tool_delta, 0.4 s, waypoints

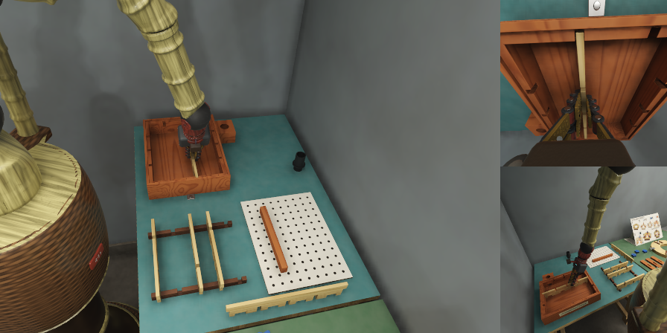R -133 823 930, -11 89 44, -97 0 -24, 8. Base. Camera 1743, 5 68 73, 100 -8 0

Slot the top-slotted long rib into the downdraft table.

R501500501500500500522 B500500500
